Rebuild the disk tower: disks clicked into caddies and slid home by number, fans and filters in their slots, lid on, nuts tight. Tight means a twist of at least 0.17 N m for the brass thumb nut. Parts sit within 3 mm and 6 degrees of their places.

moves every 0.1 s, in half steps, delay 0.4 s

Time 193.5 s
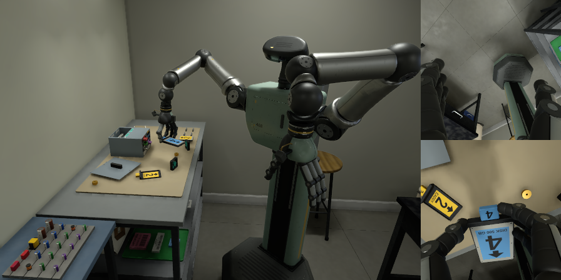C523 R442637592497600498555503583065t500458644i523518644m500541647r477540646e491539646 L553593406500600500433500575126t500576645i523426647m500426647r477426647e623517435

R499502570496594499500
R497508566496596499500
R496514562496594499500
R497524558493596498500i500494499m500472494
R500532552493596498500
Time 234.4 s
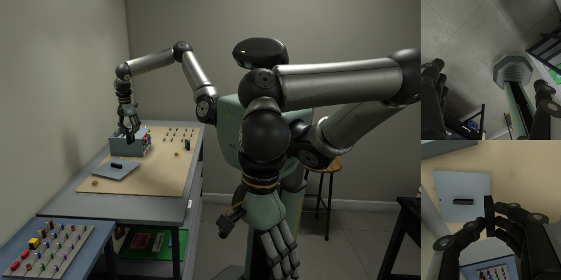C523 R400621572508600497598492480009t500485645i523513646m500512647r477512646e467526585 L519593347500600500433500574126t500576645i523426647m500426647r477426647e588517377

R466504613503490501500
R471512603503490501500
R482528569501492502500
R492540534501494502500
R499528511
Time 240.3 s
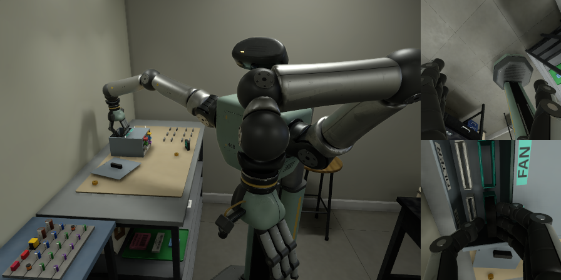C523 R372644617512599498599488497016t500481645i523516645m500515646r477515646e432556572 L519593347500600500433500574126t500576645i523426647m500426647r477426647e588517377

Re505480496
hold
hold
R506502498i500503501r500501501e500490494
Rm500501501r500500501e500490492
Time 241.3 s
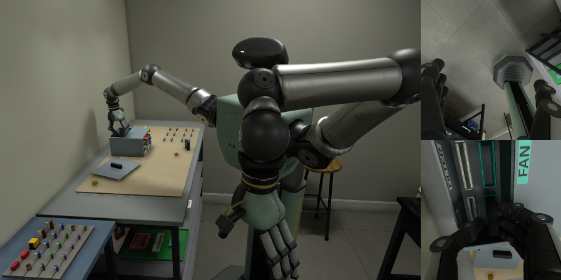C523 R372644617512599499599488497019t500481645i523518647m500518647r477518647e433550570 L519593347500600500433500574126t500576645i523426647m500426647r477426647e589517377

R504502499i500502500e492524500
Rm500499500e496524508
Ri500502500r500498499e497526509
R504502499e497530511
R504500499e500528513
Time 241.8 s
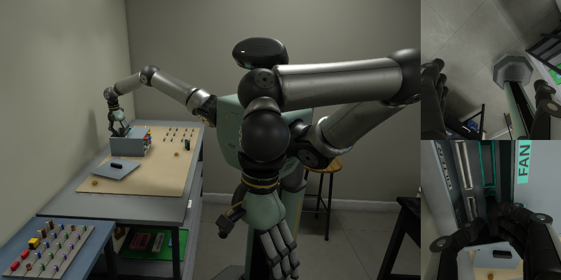C523 R373644617512599499599488497018t500481645i523517647m500517647r477517647e432551569 L519593347500600500433500574126t500576645i523426647m500426647r477426647e588517377

R504484499r500498499e504514511
R506466500m500499500e506494506
R519454500501512502500i500500501r500497499
R539456505503526501500i500499500m500501500r500501500
R571468512505552503500
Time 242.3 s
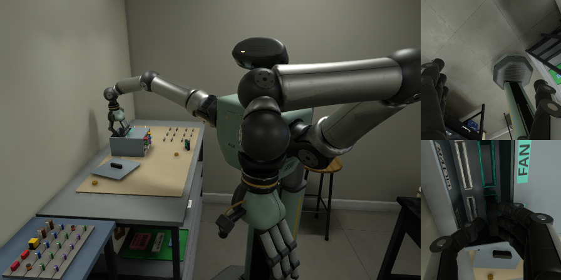C523 R373644617512599499599488497018t500481645i523517646m500517647r477517647e431558571 L519593347500600500433500574126t500576645i523426647m500426647r477426647e588517377

R600482519506576505500t500499500r500503501
R616486523506588505500
R618488524505592503500
R618494524505592503500e526448483
R618500522505592503500e527458492
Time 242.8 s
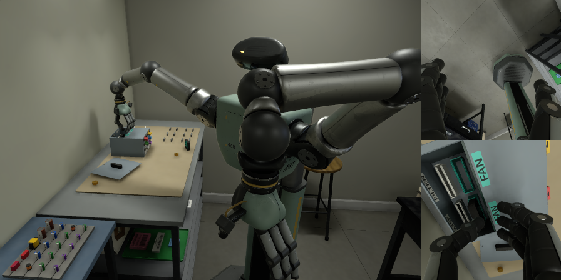C523 R383635619510600498594490468018t500481645i523518647m500517647r477516646e433546567 L519593347500600500433500574126t500576645i523426647m500426647r477426647e589517377

R615508521503592503500e532464503
R613516521501590504500e534472515
R612524522501590502500
R612532522501592502500
R609540521499592503500
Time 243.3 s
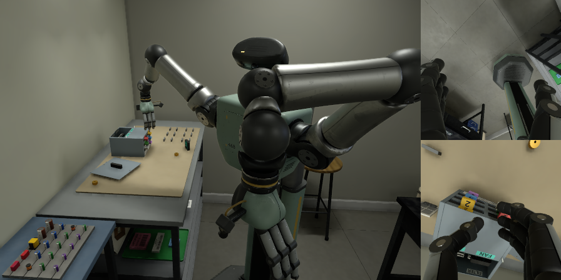C523 R415634626504600498535497406019t500480645i523518647m500518647r477518647e441529561 L519593347500600500433500574126t500576645i523426647m500426647r477426647e588517377

R609542521497592503500
R609544521497590503500e543508550
R605542520496586501500
R586534515496572501500
R562524510498552501500
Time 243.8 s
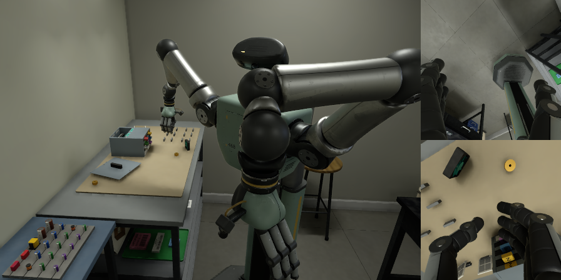C523 R444643631498600497451496413020t500480645i523518647m500518647r477518647e452523569 L519593347500600500433500574126t500576645i523426647m500426647r477426647e588517377

R537512505498530501500
hold
R503498501
hold
hold
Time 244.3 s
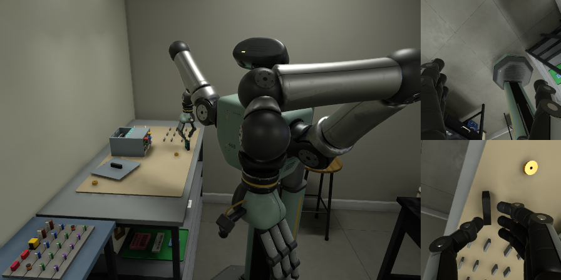C523 R466652636494600496408493461020t500480645i523518647m500518647r477518647e463526582 L519593347500600500433500574126t500576645i523426647m500426647r477426647e588517377

hold
hold
R500500500
hold
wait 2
R503512501t500497500i500503500m500503500r500503500
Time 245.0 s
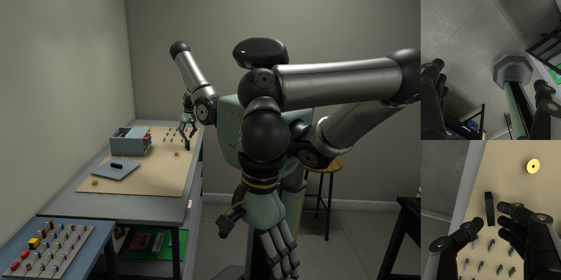C523 R467652636494600496407493463020t500480645i523518647m500518647r477518647e465526583 L519593347500600500433500574126t500576645i523426647m500426647r477426647e588517377

R503526501t500495500i500505500m500505500r500505500
R503532501t500496500
R503528501502500499500
R503516501i500501500
hold
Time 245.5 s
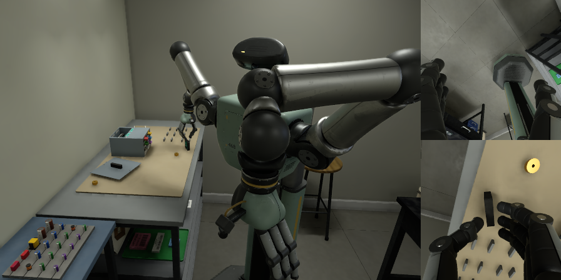C523 R467653636494600496408493463020t500480645i523518647m500518647r477518647e464527584 L519593347500600500433500574126t500576645i523426647m500426647r477426647e588517377

R502498499
hold
Rt500502500i500498500m500497500r500498500
Rt500505500i500495500m500494500r500495500
hold
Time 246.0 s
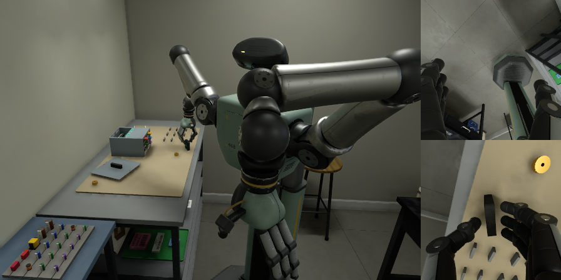C523 R467659636495600497408494462028t500476645i523523647m500522647r477522647e463530586 L519593347500600500433500574126t500576645i523426647m500426647r477426647e588517377

Rt500505500i500495500m500494500r500495500
Rt500505500i500495500m500494500r500495500
Rt500505500i500495500m500494500r500495500
Rt500505500i500495500m500494500r500495500
Rt500505500i500495500r500495500
Rt500502499i500499499m500497498r500499499
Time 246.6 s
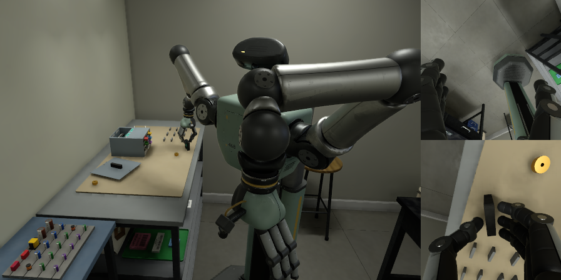C523 R467659636495600497408494462019t500480645i523518647m500517647r477518647e463530586 L519593347500600500433500574126t500576645i523426647m500426647r477426647e588517377

Rt500506498i500498499m500496498r500498499
Rt500510496i500496498m500494497r500496498
Rt500511495
R502496499i500495498m500492497r500494498
R497476499500494500500
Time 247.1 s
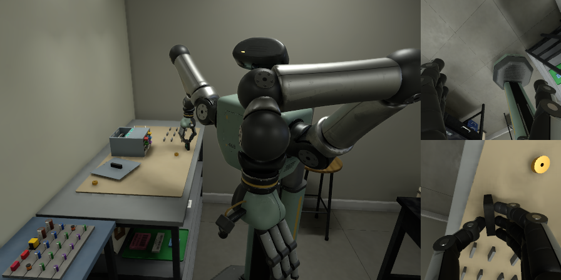C523 R467659636494600497408494462011t500484645i523513647m500512648r477513647e463530586 L519593347500600500433500574126t500576645i523426647m500426647r477426647e588517377

R489450499500484500500
R462432499502454499500t500510496e477472459
R437424499506424498500e459476448
R424422498506410498500e458480446
R420424500504408499500e464486452
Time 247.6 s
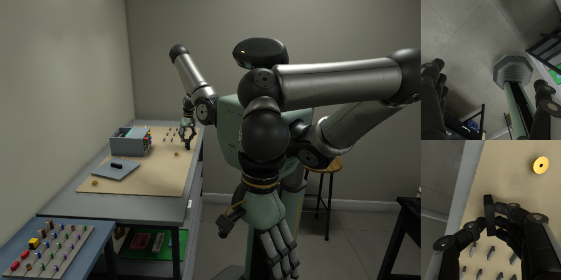C523 R466657636495600497408494461009t500485644i523513646m500512647r477513646e463529585 L519593347500600500433500574126t500576645i523426647m500426647r477426647e588517377

R418428500501408497500
R418434500501408497500
R414446500501408497500
R408456499501406497500
R401470499499406498500
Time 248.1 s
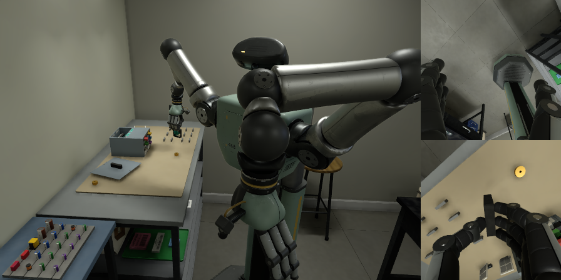C523 R449638636498600498452497412009t500485644i523513646m500512647r477512646e455523572 L519593347500600500433500574126t500576645i523426647m500426647r477426647e588517377

R399480498497408499500e469538508
R395490499497408499500
R395498499497408499500
R393504500497408497500
R399508500497412497500
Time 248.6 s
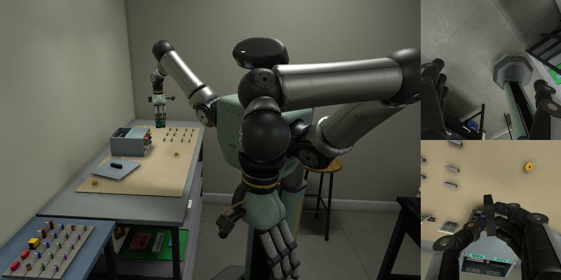C523 R424625635503600498538497408009t500485644i523513646m500512647r477512646e447525566 L519593347500600500433500574126t500576645i523426647m500426647r477426647e588517377

R418512500496428499500
R441514499496448501500
R469506501499472503500
R492498500501490502500
hold
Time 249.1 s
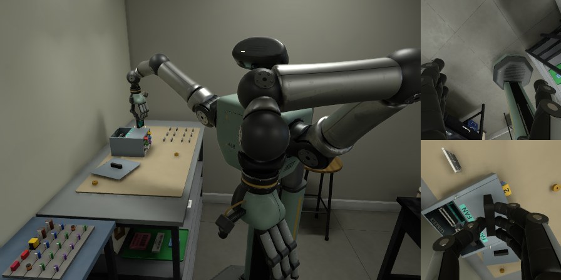C523 R395625635508600499595492470009t500485644i523513646m500512647r477512646e442542576 L519593347500600500433500574126t500576645i523426647m500426647r477426647e588517377

hold
R485500505502498499500
R465502509502494499500
R452506507
R453510502
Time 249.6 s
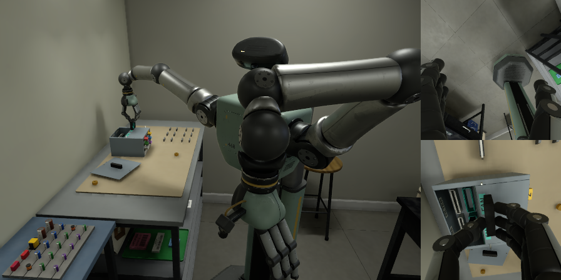C523 R386627635508600499600492495009t500485644i523513646m500512647r477512646e442551581 L519593347500600500433500574126t500576645i523426647m500426647r477426647e588517377

R469522501
R487532500
R498536501
R502534499
R504522501
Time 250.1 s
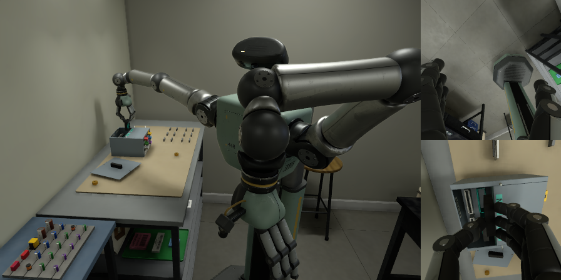C523 R377629636509600500600491498009t500485644i523513646m500512647r477512646e440564585 L519593347500600500433500574126t500576645i523426647m500426647r477426647e588517377

hold
R502498499
hold
hold
hold
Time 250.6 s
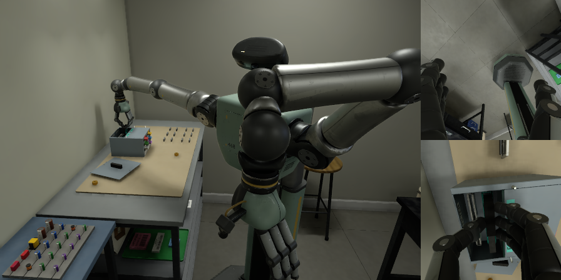C523 R375638636509600500600491498009t500485644i523513646m500512647r477512646e439570585 L519593347500600500433500574126t500576645i523426647m500426647r477426647e589517377

hold
R506496498
hold
hold
hold
R504504499499500498500
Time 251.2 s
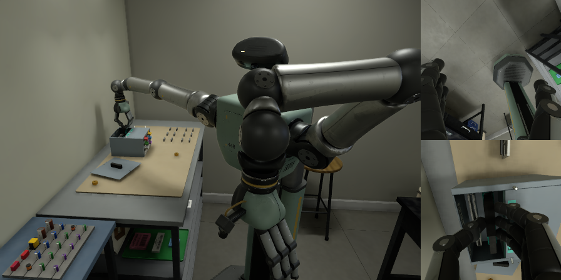C523 R374638636508600500600492498009t500485644i523513646m500512647r477512646e439570585 L519593347500600500433500574126t500576645i523426647m500426647r477426647e588517377

R504514499
R502522499499500496500
R500524500498500494500
R502516499
hold
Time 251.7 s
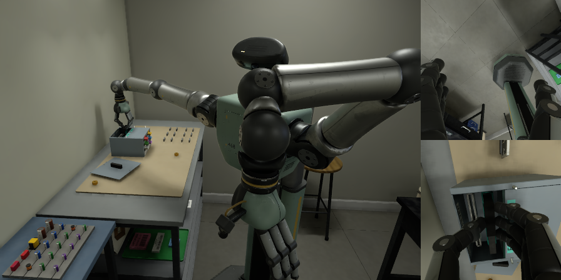C523 R375639636509600500600491498009t500485644i523513646m500512647r477512646e439571584 L519593347500600500433500574126t500576645i523426647m500426647r477426647e588517377

hold
R504496499
hold
hold
Rt500508497i500497499m500494498r500496499
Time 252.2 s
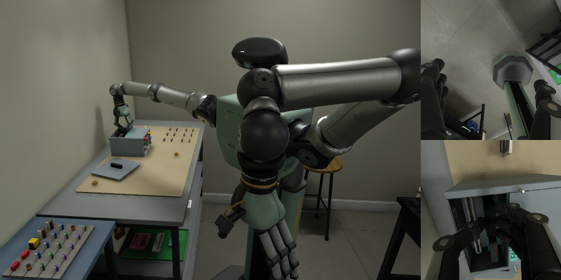C523 R374643636512599499599488498009t500485644i523513646m500512647r477512646e437574583 L519593347500600500433500574126t500576645i523426647m500426647r477426647e588517377

Rt500503499i500499499m500498499r500499499
Rt500499500i500501500m500501500r500501500
hold
Rt500499500i500501500m500501500r500501500
Rt500499500i500501500m500501500r500501500
Rt500497500i500503500m500503500r500503500
hold
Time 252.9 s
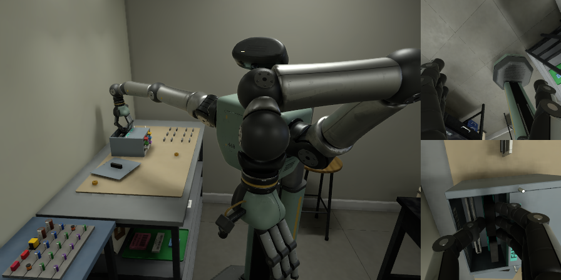C523 R374643636512599499599488498012t500484645i523514646m500513647r477514647e437574583 L519593347500600500433500574126t500576645i523426647m500426647r477426647e588517377

Rm500503500r500503500
Rt500499500m500503500
R504494499i500501500
R506480498
R509464501m500502500
